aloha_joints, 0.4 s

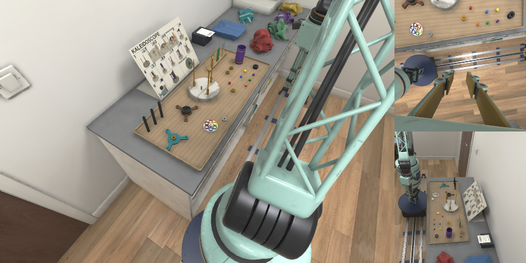R joints 63 24 123 -2 32 -65, 296 -543 262, -1 -2 -100, 6 -100 2, 42. Torso joints 148. Base. Camera 37 166 787, 46 -35 -82, -61 -79 0
[1.105, 0.422, 2.146, -0.037, 0.560, -1.134, 0.24, 0.148, 0.000, 0.000, 0.000]

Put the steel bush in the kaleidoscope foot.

[0.945, 0.439, 2.256, 0.007, 0.445, -1.027, 0.24, 0.148, 0.000, 0.000, 0.000]
